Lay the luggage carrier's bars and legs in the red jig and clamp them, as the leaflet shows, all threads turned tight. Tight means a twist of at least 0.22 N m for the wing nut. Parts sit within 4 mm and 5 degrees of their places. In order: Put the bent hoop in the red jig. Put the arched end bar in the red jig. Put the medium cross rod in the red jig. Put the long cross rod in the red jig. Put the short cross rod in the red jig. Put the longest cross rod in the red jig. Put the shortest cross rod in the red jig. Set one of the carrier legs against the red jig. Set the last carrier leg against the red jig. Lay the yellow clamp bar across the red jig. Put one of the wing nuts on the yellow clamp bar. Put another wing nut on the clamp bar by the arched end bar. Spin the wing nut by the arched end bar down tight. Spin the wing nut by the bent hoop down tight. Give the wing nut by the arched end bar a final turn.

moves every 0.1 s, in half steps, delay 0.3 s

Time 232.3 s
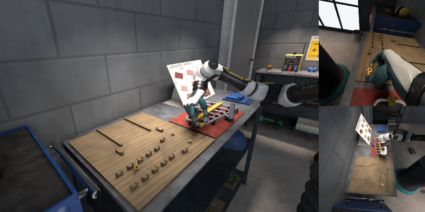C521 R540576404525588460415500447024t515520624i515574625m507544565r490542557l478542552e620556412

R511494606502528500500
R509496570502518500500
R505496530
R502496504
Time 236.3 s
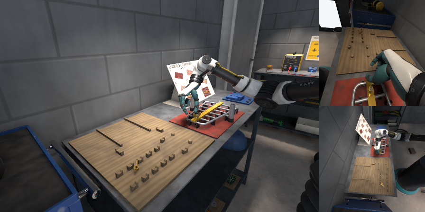C521 R532574422514591462406501466019t515523624i515570625m507543574r490540566l479539560e612554412

R429500405514490507500t500499501i500502501m500500501r500500501l500500501
R429502405514488507500m500500501
R427504403514488507500
R427506403514488507500t500499500i500501500
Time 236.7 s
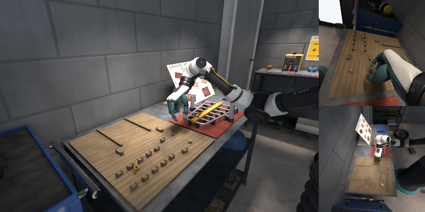C521 R519574406513595471408500460014t515526624i515566625m506543573r490540565l479539558e597565400

R429510405516490507500
R431512405516490509500
R432512407514490509500
R429512405514488509500
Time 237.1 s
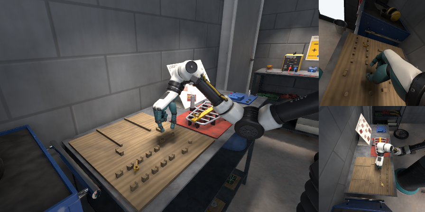C521 R503576386510598482412500452015t515525625i515568626m506543574r490540566l479539559e579571382

R430514407514488509500
R432514407514490509500
R449510428510492508500
R470504455
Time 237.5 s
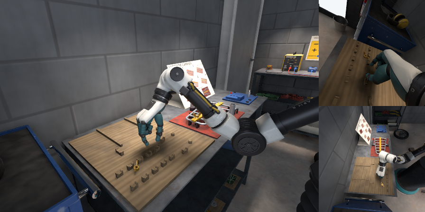C521 R489579369505600492416500446015t515525624i515568626m506543574r490540566l479539559e567571360

R491500486504498502500
R500496498502500502500
hold
hold
